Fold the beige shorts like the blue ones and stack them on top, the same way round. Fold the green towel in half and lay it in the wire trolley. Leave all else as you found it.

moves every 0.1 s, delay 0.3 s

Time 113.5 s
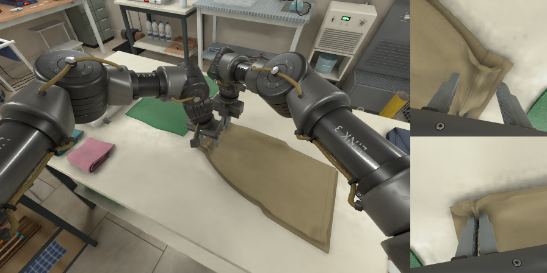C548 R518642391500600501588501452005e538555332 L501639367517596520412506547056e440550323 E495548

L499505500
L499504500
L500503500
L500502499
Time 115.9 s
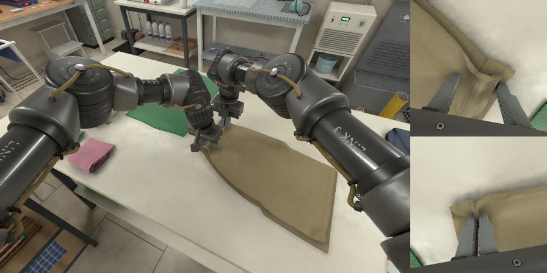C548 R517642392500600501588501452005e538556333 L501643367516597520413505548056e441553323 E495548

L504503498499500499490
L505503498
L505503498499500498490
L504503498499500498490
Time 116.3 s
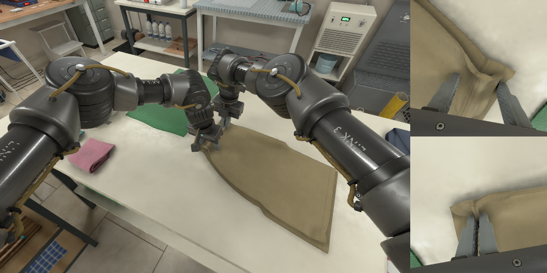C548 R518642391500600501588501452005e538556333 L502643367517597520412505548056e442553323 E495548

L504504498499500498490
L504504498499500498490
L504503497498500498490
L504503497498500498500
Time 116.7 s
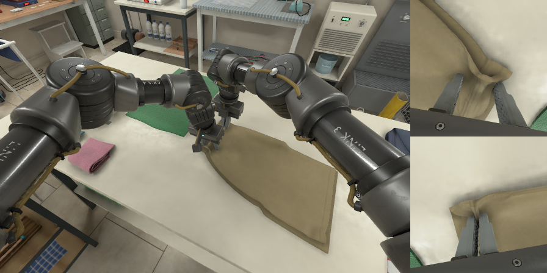C548 R518642391500600501588501452005e538556333 L503643367518596520412506548046e442553323 E495548

L504503498498500498493
L504504498499500497500
L504503498499500497495
L504503498498500497500
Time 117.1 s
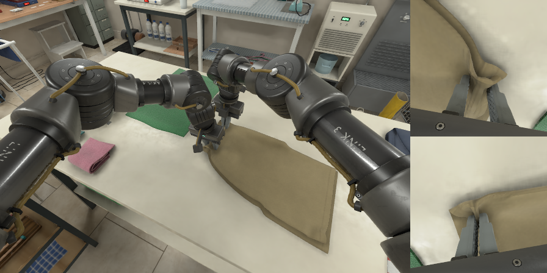C548 R518642391500600501588501452005e538556332 L504643366520596518413509548021e442554323 E495548

L504503498497500496492
L504504498498501496492
L503504498498501497494
L502504498498500498494
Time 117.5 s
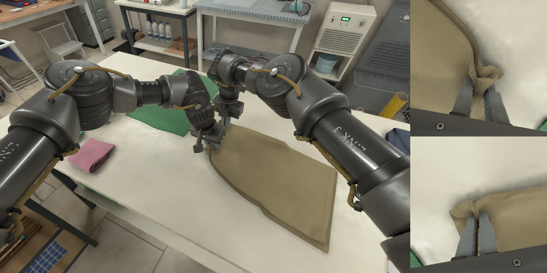C548 R518642391500600501588501452005e538556332 L505643366523596517413513547012e440555323 E495548

L502504499499500499495
L502504499500500500495
L501503499500500500495
hold
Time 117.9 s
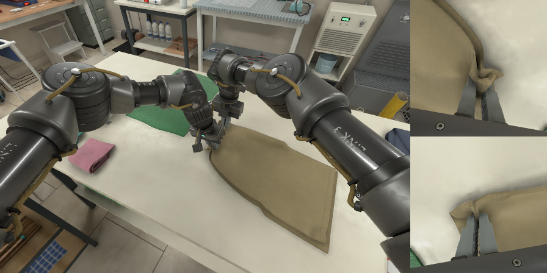C548 R518642391500600501588501452005e538556333 L506643365526595515414517547009e439555324 E495548

hold
R499496500500500501500 L500500499499500501500
R498492500501500502500 L499495500500500502500
R498485500502500504500 L498488500502500504500
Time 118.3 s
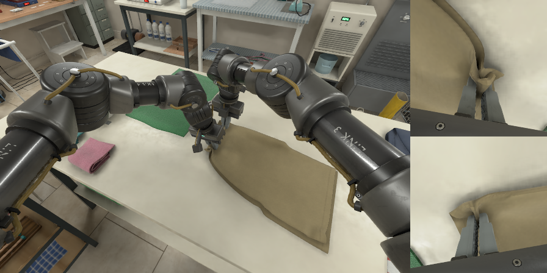C548 R518642391500600501588501452005e538556332 L506643365526595515414516548009e439555324 E495548

R496480500503500505500 L496480500503500505500
R495475500503500506500 L495476499504500506500
R495475499503500506500 L494475500504500507500
R495474499503502506500 L493475501504502507500
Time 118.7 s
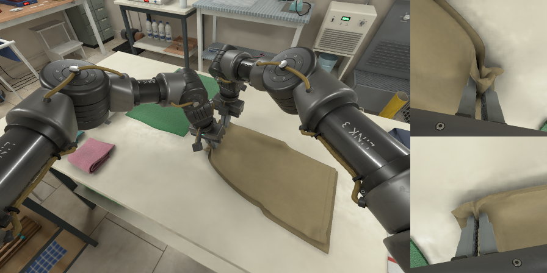C548 R517639391497600502588503452005e542552333 L505641365524596516413514548009e439553323 E495548

R496475499503504506500 L493475502503504507500
R497475499504505506500 L492475501503505507500
R497474499504505506500 L492475501504505507500e504475496
R497474498504505506500 L492475501505505507500e504476496
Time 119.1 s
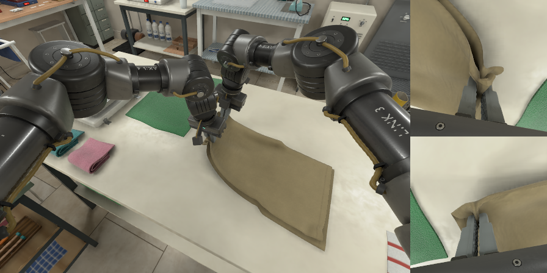C548 R515628391488599507586514450005e556542335 L502630365514597522413502550009e441543323 E495548

R497475498503505506500 L492475501504505507500e503477495
R497476499503505505500 L492476501504505506500e502478495
R498479499503505505500 L493478502504505506500
R498482499503504504500 L495483501503504504500
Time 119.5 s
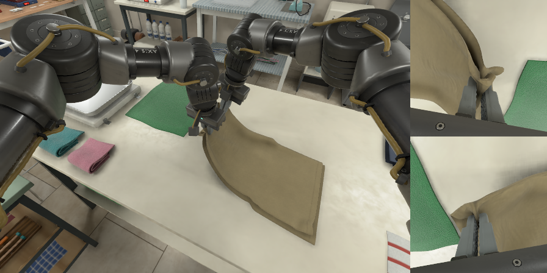C548 R514618391481597514580523445005e566536334 L499620366507596526418491556008e443534321 E495548

R499487499502503503500 L496488500502503503500
L498494500
R499498500
hold
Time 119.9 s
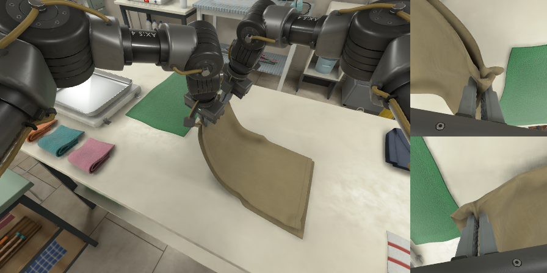C548 R513609390476595519575531442005e572533333 L497612366502595530422482560008e443527320 E495548

hold
R500500499501500500500
hold
hold
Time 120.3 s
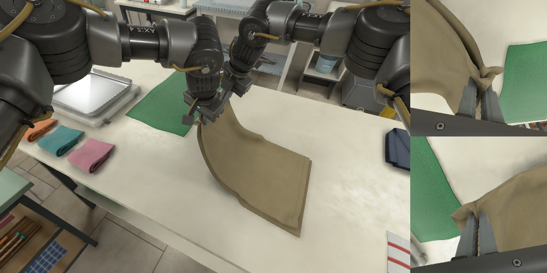C548 R513608390476595519575531441005e572533333 L496611366501595531423481561008e443527319 E495548

hold
hold
R499497500500501501500 L498495499502500501500
R499494500501501502500 L497490499503501502500
R499491499502502502500 L497488499503502502500
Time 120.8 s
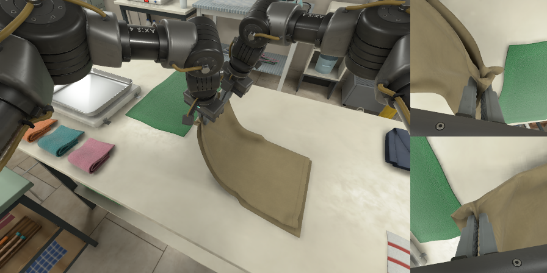C548 R513608390476595520575531441005e572533333 L496611366501595531423481561008e443527319 E495548

R499489498502502502500 L497488499502502503500
R499487499502502503500 L496487500503503503500
R498485499502503503500 L496485501503503504500
R498483499503504504500 L495483501503504504500
